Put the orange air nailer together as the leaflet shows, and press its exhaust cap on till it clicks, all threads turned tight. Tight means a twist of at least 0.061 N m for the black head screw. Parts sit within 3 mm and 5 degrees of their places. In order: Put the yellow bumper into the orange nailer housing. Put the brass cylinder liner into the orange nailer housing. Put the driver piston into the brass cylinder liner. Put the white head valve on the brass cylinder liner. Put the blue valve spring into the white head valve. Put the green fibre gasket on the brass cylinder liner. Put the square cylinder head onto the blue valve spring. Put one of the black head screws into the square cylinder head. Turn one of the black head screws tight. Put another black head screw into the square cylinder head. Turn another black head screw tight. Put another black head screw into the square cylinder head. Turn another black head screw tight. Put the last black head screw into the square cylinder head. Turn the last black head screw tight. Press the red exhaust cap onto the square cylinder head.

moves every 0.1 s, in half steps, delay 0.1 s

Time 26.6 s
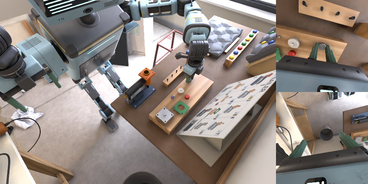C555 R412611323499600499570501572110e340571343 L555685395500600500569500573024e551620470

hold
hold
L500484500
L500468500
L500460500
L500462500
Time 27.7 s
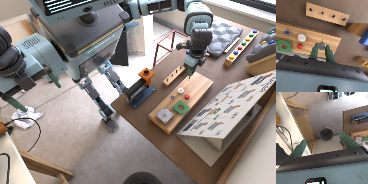C555 R412611323499600499570501572110e340570343 L553670395500600500569500573023e550614471

L425450494
L411450494
L408448494
L408448494e486460477
L407450493
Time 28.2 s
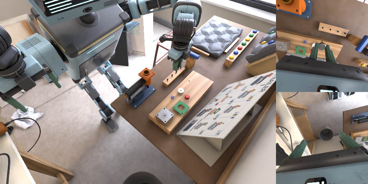C555 R412611323499600499570501572110e340570343 L532656393500600500569500573023e548607469

L405450494
L405452494501500501500
L405456494
L407468495e475464460
L427492496e479474467
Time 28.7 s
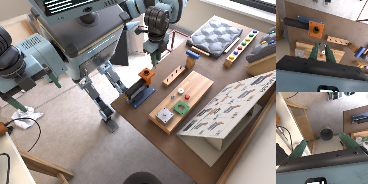C555 R412611323499600499570501572110e340570343 L506643392500600500569500573023e543596460

L449512496
L476518498
L493516498
hold
hold
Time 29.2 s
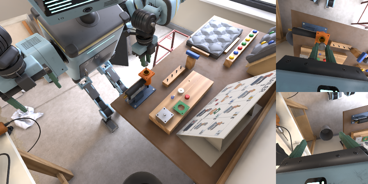C555 R412611323499600499570501572110e340570343 L497646391500600500569500573023e540593454

hold
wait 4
L500516500
L500532500
L500538500
L500538500
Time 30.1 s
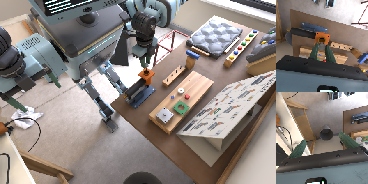C555 R412611323499600499570501572110e340570343 L497649391500600500569500573023e541595454

L503536500
L500532500
L500522500
L500514500
L500510500
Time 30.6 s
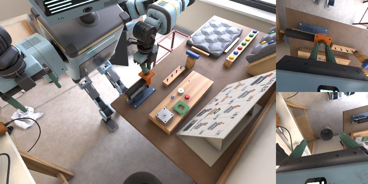C555 R412611323499600499570501572110e340570343 L497658391500600500569500573023e543600452

L500508500
hold
hold
hold
L500502500
L500504500
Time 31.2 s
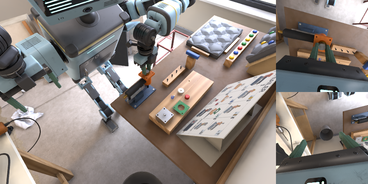C555 R412611323499600499570501572110e340570343 L497660391500600500569500573023e543601452

hold
hold
hold
L500500500500500500516
hold
hold
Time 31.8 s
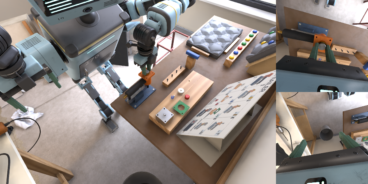C555 R412611323499600499570501572110e340570343 L497660391500600500569500573031e543601452

hold
hold
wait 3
L500490500
L504480499500500500506e494484503
L526472492
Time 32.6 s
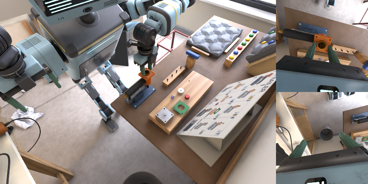C555 R412611323499600499570501572110e340570343 L497659391500600500569500573039e543601452

L551474484
L574496476
L587524472
L590542472e513530507
L588550473
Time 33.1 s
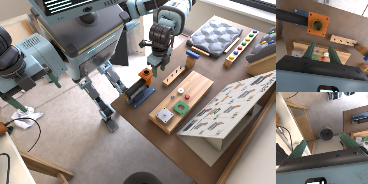C555 R412611323499600499570501572110e340570343 L514658385499600500569500573045e545602455

L585552473499500499500
L584554475
L578552475
L567550480
L543544487e502520493
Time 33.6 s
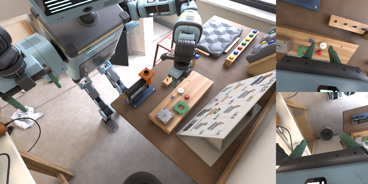C555 R412611323499600499570501572110e340570343 L537672379499600500569500573045e547612455

L519534493e500510494
L504518496
L501506499
hold
hold
hold
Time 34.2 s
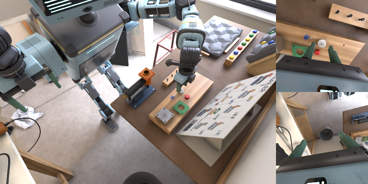C555 R412611323499600499570501572110e340570343 L541678377500600500569500573045e547615453

L501510499
L501518499
L501524499
L500524500
L497520500
L499516499
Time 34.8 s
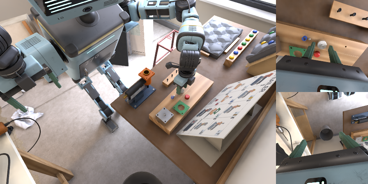C555 R412611323499600499570501572110e340570343 L541683377500600500569500573045e547618453

hold
hold
hold
L501500501500500500477
hold
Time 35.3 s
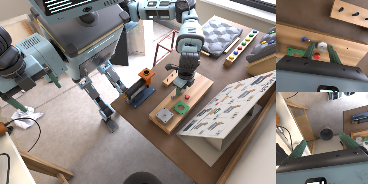C555 R412611323499600499570501572110e340570343 L541685377500600500569500573045e547619452

hold
hold
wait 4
L500490500
L496478501
L483458505
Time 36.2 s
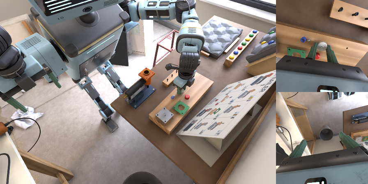C555 R412611323499600499570501572110e340570343 L541684377500600500569500573030e547618453

L466440511e497466508
L445432517e496456513
L427434523e494458511
L422436525e493462507
L422436525e490460504
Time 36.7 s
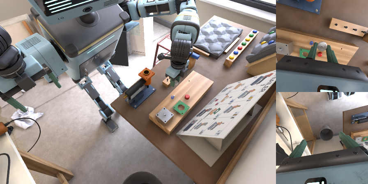C555 R412611323499600499570501572110e340570343 L530669381500600500569500573030e547610455

L422438525
L419440525
L415454527
L415470527
L432494521e488480487
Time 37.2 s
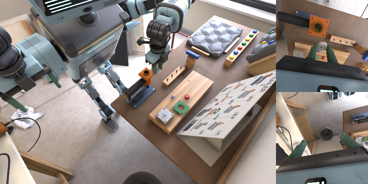C555 R412611323499600499570501572110e340570343 L508654388500600500569500573030e544600456

L454516513
L479520507
L493516501
L500508500
L500504500
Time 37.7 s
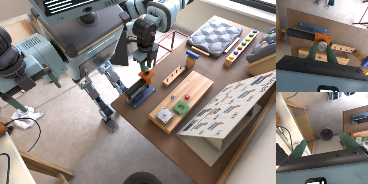C555 R412611323499600499570501572110e340570343 L497656391500600500569500573030e542598453

hold
hold
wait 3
L501508499
L503516497
L501516499
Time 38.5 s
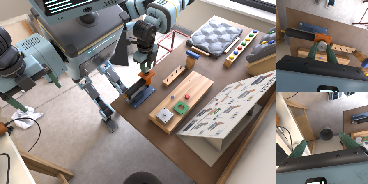C555 R412611323499600499570501572110e340570343 L497657391500600500569500573030e542599453

L499512499
L499510499
L500510500
hold
hold
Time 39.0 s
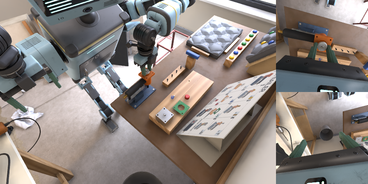C555 R412611323499600499570501572110e340570343 L497660391500600500569500573030e543600452

hold
L500500500500500500512
hold
hold
hold
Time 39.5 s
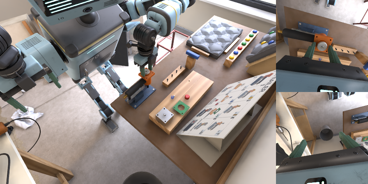C555 R412611323499600499570501572110e340570343 L497660391500600500569500573042e543600452

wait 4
L500476500
L503454497500500500486
L520454483
L542474471e496492499
L556508460e500508492
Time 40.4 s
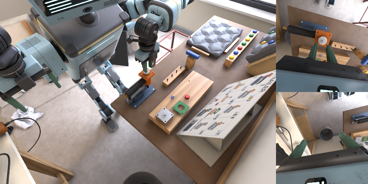C555 R412611323499600499570501572110e340570343 L500652388500600500569500573028e542598453

L564538455e505528482
L566556453e507540479
L564562455e506538480
L562564454
L560562456
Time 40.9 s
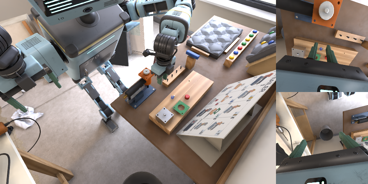C555 R412611323499600499570501572110e340570343 L517664376499600500569500573028e543605449

L556558460
L547554466
L529546478
L511534492
L503518497
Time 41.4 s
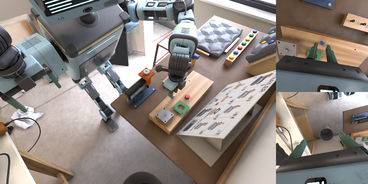C555 R412611323499600499570501572110e340570343 L529678368499600501569500573028e543615443

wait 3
L500500500
hold
hold
L499510501e499496501
L499520501
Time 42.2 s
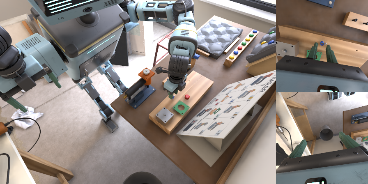C555 R412611323499600499570501572110e340570343 L529680368500600500569500573028e543616442

L497524500
L500522500
L500512500
hold
hold
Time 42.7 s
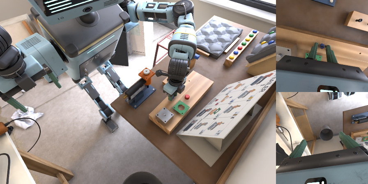C555 R412611323499600499570501572110e340570343 L529685368500600500569500573028e543618442

L500500500500500500479
hold
hold
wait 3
L500492500
L499480501
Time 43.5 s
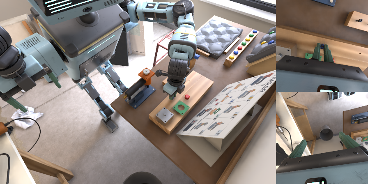C555 R412611323499600499570501572110e340570343 L529685368500600500569500573013e543618442

L496466504
L487454510
L470444521
L453438534e501458524
L443432541
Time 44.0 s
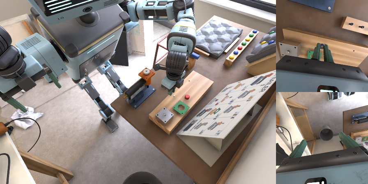C555 R412611323499600499570501572110e340570343 L524673371500600500569500573013e544610446

L438428546
L438428546
L438428546
L434434547e490454521
L434446547e487456515
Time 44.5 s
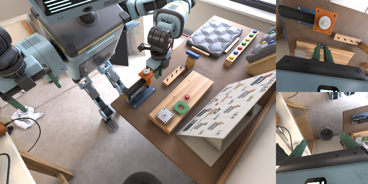C555 R412611323499600499570501572110e340570343 L509656382500600499569500573013e543601451

L446476539
L463506528
L483520514
L496516504
L499508501
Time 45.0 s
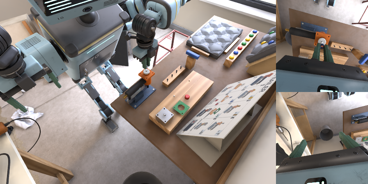C555 R412611323499600499570501572110e340570343 L497651391500600500569500573013e542596454

hold
hold
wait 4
L500508497
L500514497
L500514497
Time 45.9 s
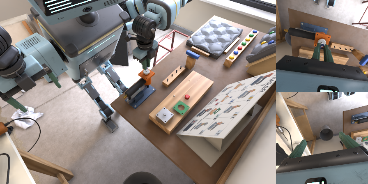C555 R412611323499600499570501572110e340570343 L497652391500600500569500573013e542597453

L500510500
L500510500
L500508500
hold
hold
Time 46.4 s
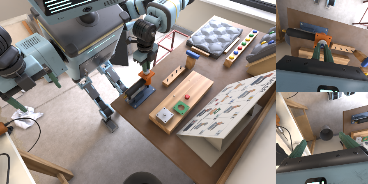C555 R412611323499600499570501572110e340570343 L497656391500600500569500573013e542598453

hold
L500504500
L500508500
hold
hold
hold
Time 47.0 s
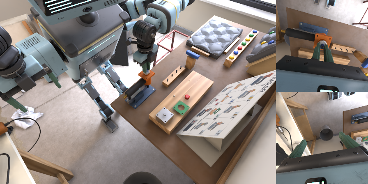C555 R412611323499600499570501572110e340570343 L497657391500600500569500573013e542599453

L500500500500500500516
hold
hold
hold
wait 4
L500484500
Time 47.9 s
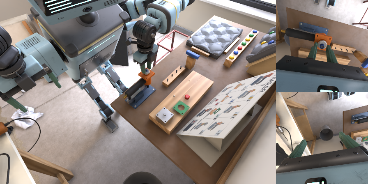C555 R412611323499600499570501572110e340570343 L497657391500600500569500573029e542599453

L504468496500500500540
L520464481500500500540
L540474461500500500536e493492490
L556504446e497508483
L565532438e501526472
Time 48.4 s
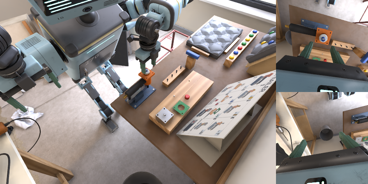C555 R412611323499600499570501572110e340570343 L501650387500600500569500573066e541597452

L569546436e501536466
L569550436499502499500e498532466
L566552436
L566550436
L566552436
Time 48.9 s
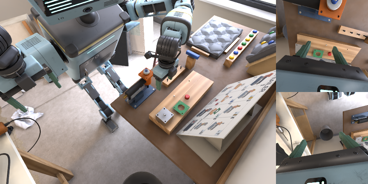C555 R412611323499600499570501572110e340570343 L519661370499600500569500572073e541605443

L566550436
L562548440
L553546449499502499500e478530454
L535542467
L516536485
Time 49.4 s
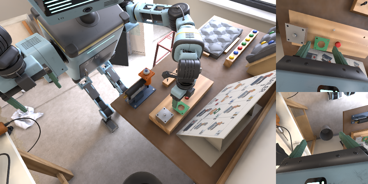C555 R412611323499600499570501572110e340570343 L536674354499600501569500572073e536616430

L506520494
hold
hold
hold
hold
L497518503500498500500
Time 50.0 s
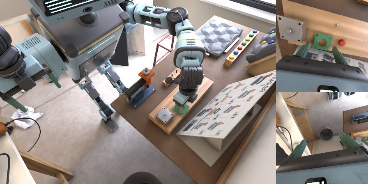C555 R412611323499600499570501572110e340570343 L538679352500600500570500572073e535618428

L496532504500496500500
L497532503
L499520501
L499510501
L500502500
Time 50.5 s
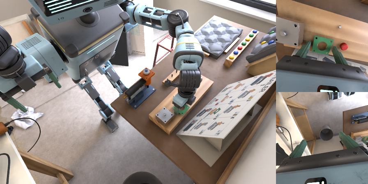C555 R412611323499600499570501572110e340570343 L538685352500600500568500573073e536621428

hold
hold
L500500500500500500482
hold
hold
hold
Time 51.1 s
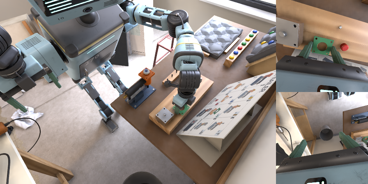C555 R412611323499600499570501572110e340570343 L538685352500600500568500573060e536622428

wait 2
L500496500
L499488501
L488466511
L474446525e512460524
L457438542
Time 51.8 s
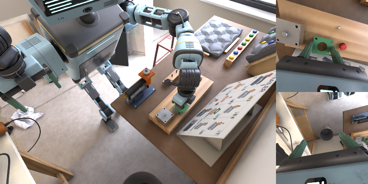C555 R412611323499600499570501572110e340570343 L537682353500600500569500573059e536620429

L444438554
L440440558
L440438558e511456543
L438438560e506454541
L435438560
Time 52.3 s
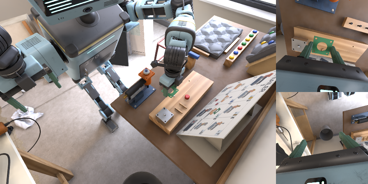C555 R412611323499600499570501572110e340570343 L523665367501600499568500573059e541608441

L435442560
L437446561
L434458564e497466528
L434472564e495470524
L447498549501502501500e500486517
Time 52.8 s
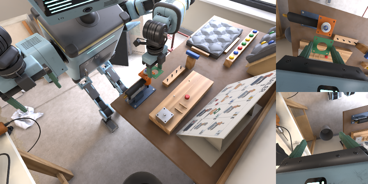C555 R412611323499600499570501572110e340570343 L505650383501600499568500573059e541597451

L464518532
L483522517
L496516504
L500508500501500501500
hold
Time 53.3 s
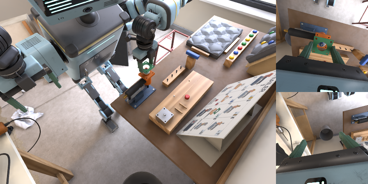C555 R412611323499600499570501572110e340570343 L497653391500600500569500572059e542597453

hold
hold
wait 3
L499512499
L499522499
L500526500
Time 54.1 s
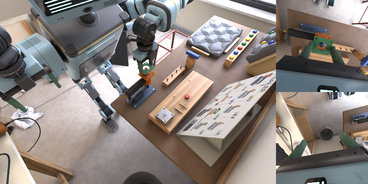C555 R412611323499600499570501572110e340570343 L497655391500600500569500572059e542597453

L501522499
L501516499
L500510500
L500508500
L500506500
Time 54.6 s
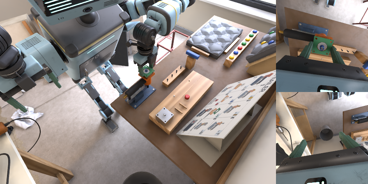C555 R412611323499600499570501572110e340570343 L497659391500600500569500572059e543600452

L500504500
hold
hold
hold
L500504500
L500506500
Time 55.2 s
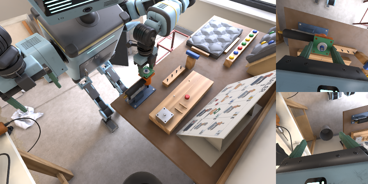C555 R412611323499600499570501572110e340570343 L497660391500600500569500572059e543600452

L500508500
L500508500
hold
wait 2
L500502500
L500504500
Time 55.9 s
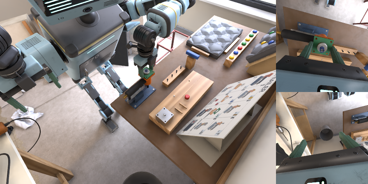C555 R412611323499600499570501572110e340570343 L497662391500600500569500572059e543601452

hold
hold
hold
L500500500500500500511
hold
hold
